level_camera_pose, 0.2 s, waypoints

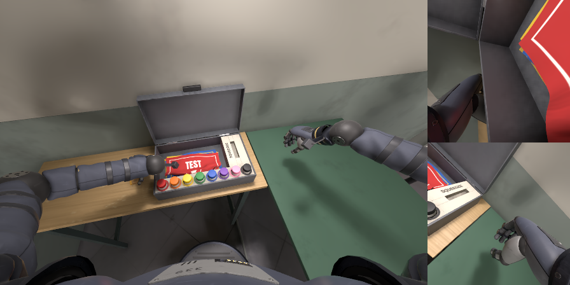R 318 528 386, 0 100 0, -36 0 93, 20, tips 15 29 124, 21 65 125, 4 64 125, -13 65 121, -28 66 109. L -350 662 341, -54 81 -24, 42 1 -91, 59, tips 15 4 125, 14 -97 126, 6 -43 70, -10 -40 62, -21 -40 56. Base. Head 0 52. Camera 676, 0 79 62, 100 0 0
R579632347500600500464500593020t500500500i500500500m500500500r500500500l500500500 L412666335446581476542501409059t500500500i500500500m500500500r500500500l500500500 B500500500 E500500

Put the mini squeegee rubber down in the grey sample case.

R579632347500600500464500593021m500501500r500500501 L412666335446581476542501409044t501477502i501521503m500500497r500500497l500500498 E499500
